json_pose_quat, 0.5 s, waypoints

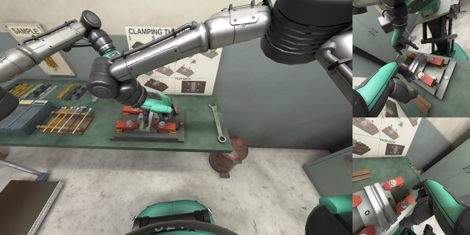R 414 19 105, 0 0 -100, 36 -93 0, 65, tips 15 -7 124, 15 103 124, 6 43 75, -10 40 66, -22 39 59. L 555 152 133, 0 -1 -100, 63 78 -1, 27, tips 15 -26 124, 23 -67 126, 6 -68 125, -10 -40 66, -21 -39 59. Base. Camera 143 -8 428, 64 -7 -76, -9 -100 1
{"right": {"position": [0.414, 0.019, 0.105], "rotation": [0.000, -0.983, -0.184, 0.002], "gripper": 0.065, "thumb": [0.015, -0.007, 0.124], "index": [0.015, 0.103, 0.124], "middle": [0.006, 0.043, 0.075], "ring": [-0.010, 0.040, 0.066], "little": [-0.022, 0.039, 0.059]}, "left": {"position": [0.555, 0.152, 0.133], "rotation": [0.002, 0.335, 0.942, -0.004], "gripper": 0.027, "thumb": [0.015, -0.026, 0.124], "index": [0.023, -0.067, 0.126], "middle": [0.006, -0.068, 0.125], "ring": [-0.010, -0.040, 0.066], "little": [-0.021, -0.039, 0.059]}, "base": [0.000, 0.000, 0.000]}

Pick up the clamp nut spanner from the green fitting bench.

{"right": {"position": [0.438, -0.047, 0.127], "gripper": 0.031, "thumb": [0.016, 0.017, 0.107], "index": [0.016, 0.078, 0.109], "middle": [0.006, 0.043, 0.074]}, "left": {"gripper": 0.026, "index": [0.023, -0.068, 0.126], "ring": [-0.010, -0.040, 0.065], "little": [-0.021, -0.039, 0.058]}}
